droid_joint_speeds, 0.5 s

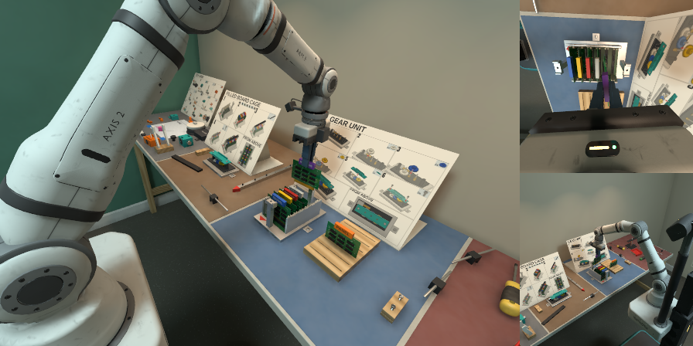R joints -8 34 85 0 62 87, 651 81 198, 0 0 -100, 98 18 0, 9. Torso joints 484. Base. Camera 171 -338 517, 51 70 -51, 82 -58 3

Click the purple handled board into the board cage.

[-0.02, 0.07, 0.08, -0.01, -0.15, 0.18, 1.00, 0.000, 0.000, 0.000, 0.000]
